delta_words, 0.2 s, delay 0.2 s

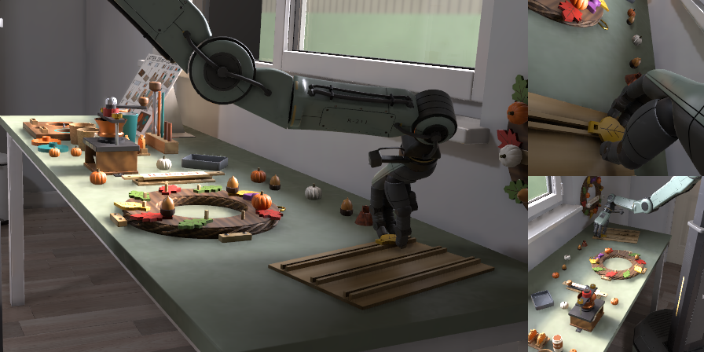R 258 352 1250, 14 99 3, -25 0 97, 37, tips 20 28 148, 31 84 150, 8 84 150, -13 49 72. Base. Camera 380, 1 20 98, 100 -5 0

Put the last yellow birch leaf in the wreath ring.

R left 3 up 27 away 1 cw 1 close 15t501516497i499492498m500492498r500501497 B500500500
